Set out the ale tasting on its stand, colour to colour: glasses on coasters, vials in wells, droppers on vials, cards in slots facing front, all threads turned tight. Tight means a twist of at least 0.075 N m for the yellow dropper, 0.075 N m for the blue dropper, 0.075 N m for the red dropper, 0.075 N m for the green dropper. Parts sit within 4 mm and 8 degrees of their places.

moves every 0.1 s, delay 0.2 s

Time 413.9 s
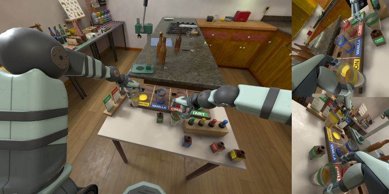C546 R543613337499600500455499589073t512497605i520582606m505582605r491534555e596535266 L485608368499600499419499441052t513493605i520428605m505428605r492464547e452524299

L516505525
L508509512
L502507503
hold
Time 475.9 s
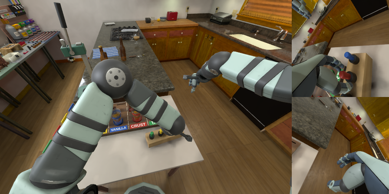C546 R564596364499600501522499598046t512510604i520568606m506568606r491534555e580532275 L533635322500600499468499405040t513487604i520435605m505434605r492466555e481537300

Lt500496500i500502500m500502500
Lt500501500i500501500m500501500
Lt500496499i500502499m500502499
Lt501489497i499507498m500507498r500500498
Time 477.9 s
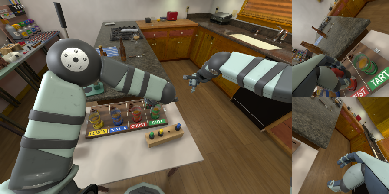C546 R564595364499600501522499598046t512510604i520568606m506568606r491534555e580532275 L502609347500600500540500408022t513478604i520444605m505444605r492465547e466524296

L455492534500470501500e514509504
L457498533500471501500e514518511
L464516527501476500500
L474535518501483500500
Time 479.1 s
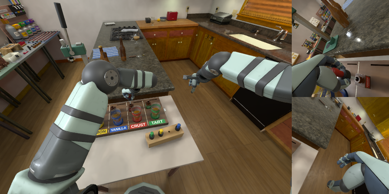C546 R564596364499600501522499598046t512510604i520568606m506568606r491534555e580532275 L474621369499600500588501452022t513478604i520444605m505444605r492464547e471539306

L499501499
L500503498
L499509498500500499500
L500516498
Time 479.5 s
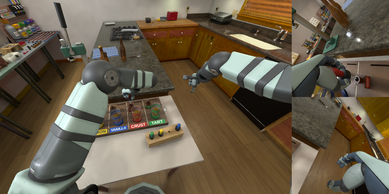C546 R564596364499600501522499598046t512510604i520568606m506568606r491534555e580532275 L474621369499600500588501452022t513478604i520444605m505444605r492464547e471540306

L499521499
L499523499
L499519499
L500514498
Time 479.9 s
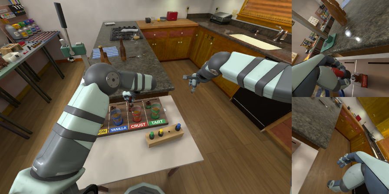C546 R564596364499600501522499598046t512510604i520568606m506568606r491534555e580532275 L474628369500600500588500452022t513478604i520444605m505444605r492464547e471544309

L500508499
L499505498
hold
hold
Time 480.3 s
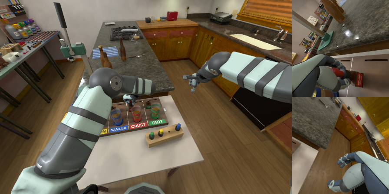C546 R564596364499600501522499598046t512510604i520568606m506568606r491534555e580532275 L474634369500600500587500452022t513478604i520444605m505444605r492464547e471547310

L500500499
hold
hold
L499502499
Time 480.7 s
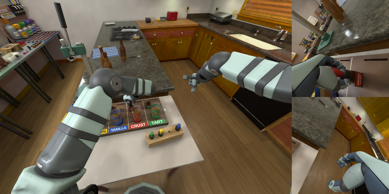C546 R564596364499600501522499598046t512510604i520568606m506568606r491534555e580532275 L474634369500600500588500452022t513478604i520444605m505444605r492464547e471547310

L499505499500503500500
L499504499500516500500
L498501499500531499500
L498500498500543499500
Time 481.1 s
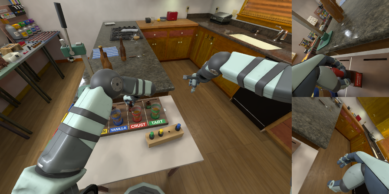C546 R564596364499600501522499598046t512510604i520568606m506568606r491534555e580532275 L474636369500600500586500448022t513478604i520444605m505444605r492464547e470546310

L499500498500549499500
L499500498500552499500
L499500499500553499500
L499500499500552500500
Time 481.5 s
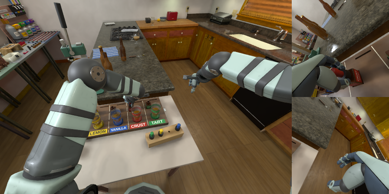C546 R564596364499600501522499598046t512510604i520568606m506568606r491534555e580532275 L474636369500600499539499408022t513478604i520444605m505444605r492464547e454536308

L499500499500552500500
L499500499500553499500
L499500499500553499500
L499501499500553500500
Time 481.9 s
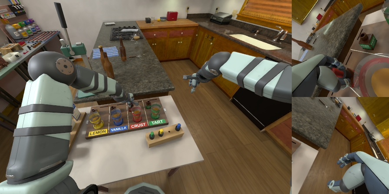C546 R564596364499600501522499598046t512510604i520568606m506568606r491534555e581532275 L474636369500600499474499403022t513478604i520444605m505444605r492464547e441535307

L500500499500554500500t500484495
L500500499500553500500
L500500499500553499500
L500500499500553499500
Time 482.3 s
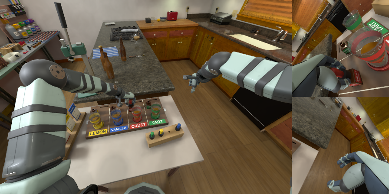C546 R564596364499600501522499598046t512510604i520568606m506568606r491534555e581532275 L474636369500600500410499457022t513478604i520444605m505444605r492464547e432544310

L500500499500553500500t500488497i499506499m500506498
L500500498501552500500t500496499i500502499m500502499
L500501498501550501500t500501500i500499500m500499500e525559512
L500501498500543501500e533553506
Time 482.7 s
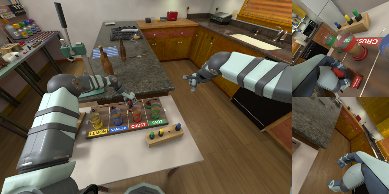C546 R564596364500600501522499598046t512510604i520568606m506568606r491534555e581532275 L474636369499600500405499532022t513478604i520443605m505443605r492464547e437564317

L500500498499536501500t500501500i500499500m500499500e542549503
L500500497499527500500t500501500
L502500495499517499500t500503500i500498500m500497500e529513497
L502498495500506500500t500505500i500495500m500494500r500501502e511489501
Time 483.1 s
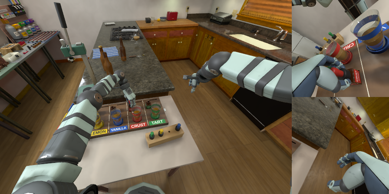C546 R564596364499600501522499598046t512510604i520568606m506568606r491534555e580532275 L473636370499600501440498580025t513479604i520441605m505441605r492464547e451582318

L500496496501496501500t500505500i499494500m500494500r500502505
L500497496501484500500i500497500m500497500r500502505
L499498496501472500500r500501505
L500498496501461501500r500500504
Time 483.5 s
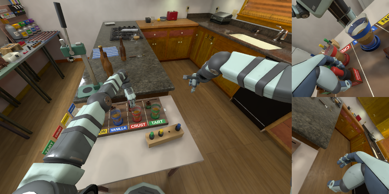C546 R564596363499600501522499598046t512510604i520568606m506568606r491534555e580532274 L474636369499600500446499584034t513483604i520437605m505437605r492465548e453577318

L500499497500453501500r500500504
L501499497501449500500
L501499498501448500500
L501498498501448500500e454495483
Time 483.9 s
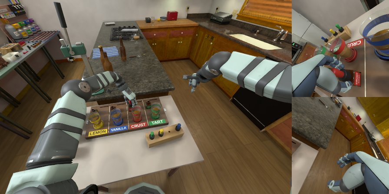C546 R564595364499600501522499598046t512510604i520568606m506568606r491534555e581532274 L474636369498600500411498545036t513485604i520436605m505436605r492466554e437561316

L501498498501448500500
L500499498501448500500
L500499499501448500500
L500499499501447500500
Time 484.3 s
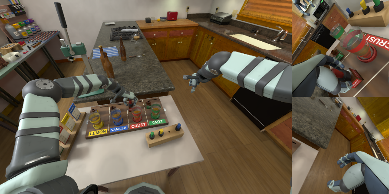C546 R564595364499600501522499598046t512510604i520568606m506568606r491534555e581532275 L474636368498600500407498463036t513485604i520436605m505436605r492466556e415556308

L501498500501447500500e511496505
L501498500502448501500
L501498500502448501500
L501498500502447500500
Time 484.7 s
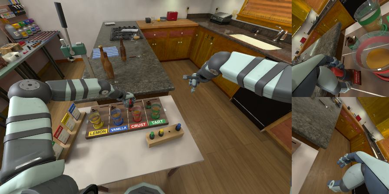C546 R564595364500600501522499598046t512510604i520568606m506568606r491534555e581532275 L474636368499600499459499409036t513485604i520436605m505436605r492466556e417554309

L501498500502447500500
L501499499501448500500e568500513
L501499499501447500500e576497506
L500500499501447501500e581500499
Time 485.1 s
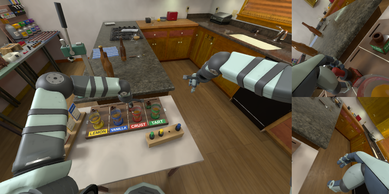C546 R564596364499600501522499598046t512510604i520568606m506568606r491534555e581532275 L474636369499600500532501405036t513485604i520436605m505436605r492466556e440552315

L499499499501447501500e578508493
L499499498501452500500t500496500i500504500m500504500e568521492
L499499499501458500500t500493500i500507500m500507500e557532490
L500499499501473500500t500496500i500504500m500507500
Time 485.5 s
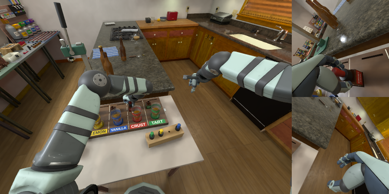C546 R564596364499600501522499598046t512510604i520568606m506568606r491534555e580532275 L473635369498600500588502453036t513485604i520436605m505436605r492466556e469554313

L501499499501489499500t500502500i500505500
Li500505500m500504500
L498499497500500500500t500496500i499502500m500501500r500500499
Lt501487498i499504499m500504499r500500498
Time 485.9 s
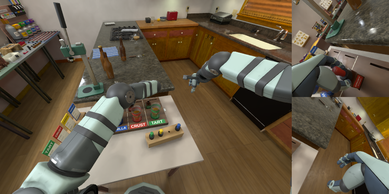C546 R564596364499600501522500598046t512510604i520568606m506568606r491534555e580532274 L474635369499600501599501483027t513482604i520442605m505443605r492466556e478561311

L499500498t501480496i499506498m500506498
L498501499500510500500t501484496i499508497m499506497r500500497
L499501499499524498500t501484496i499510497m499508497
L499502499499536497500r500500498e470460499
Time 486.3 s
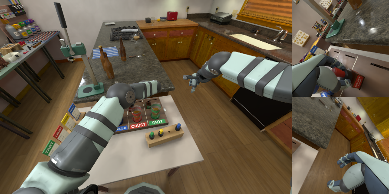C546 R564596364499600501522499598046t512510604i520568606m506568606r491534555e580532275 L474635369498600501598502482022t512479604i520444605m506445605r492466554e477559311

L499501499500546498500t502484496r500500498
L500501498500552499500r500500498
L501502498500555499500
L500502499500556500500r500500498
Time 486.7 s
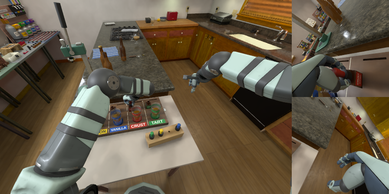C546 R564595364499600501522499598046t512510604i520568606m506568606r491534555e580532275 L474635369500600500574500433021t512479604i520444605m505446604r492466551e463542310

L500502498500556500500
L500501498499556500500
L500501499499556499500r500499498
L499502499500556499500
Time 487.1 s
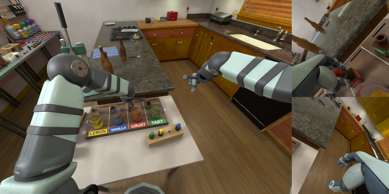C546 R564595364499600501522499598046t512510604i520568606m506568606r491534555e580532275 L474636369500600500503500400021t512479604i520444605m505446604r492466549e443535307

L499502499500556499500
L499502499500557500500
L499501498500557500500r500499499
L499501498500557500500
